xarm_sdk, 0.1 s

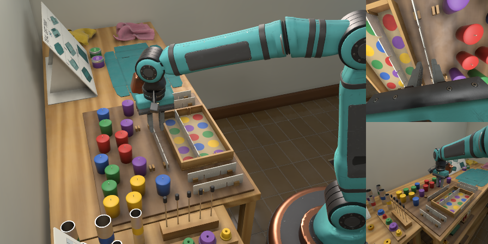R 704 -65 87, 0 0 -100, 93 37 0, 22. Camera 538 885 827, 7 -80 -60, -100 -8 -1
arm.set_servo_cartesian([704.2, -65.3, 87.1, 180.0, 0.2, 111.8])
arm.set_gripper_position(172)

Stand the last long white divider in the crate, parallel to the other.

arm.set_servo_cartesian([704.8, -64.0, 62.8, 180.0, 0.1, 111.8])
